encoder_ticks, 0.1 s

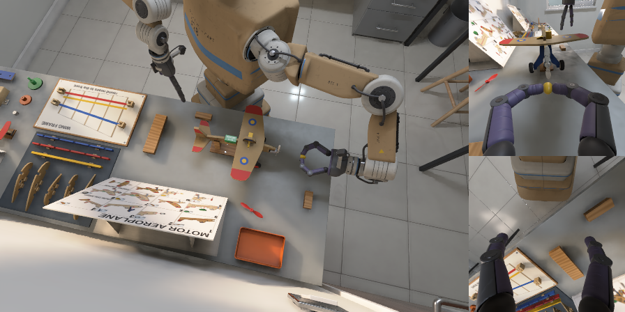R joints 120 -14 -89 93 -83 25 108, 283 28 102, 0 0 -100, 0 100 0, 126, tips 0 -74 146, 0 74 147. L joints 67 120 -116 79 -58 97 75, 91 516 81, 58 -78 -25, -80 -59 -1, 10, tips 0 15 130, 0 -12 130. Torso joints 376. Base. Camera 445 617 880, -21 -28 -94, -80 60 0
3414,1890,1039,3102,1100,2335,3280,126,0,-74,146,0,74,147,2814,3414,727,2950,1393,3147,2899,10,0,15,130,0,-12,130,376,0,0,2048

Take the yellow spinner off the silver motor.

3414,1891,1040,3103,1100,2335,3281,126,0,-74,146,0,74,147,2728,3483,928,3015,1319,2966,2943,0,0,11,127,0,-6,127,376,0,0,2048
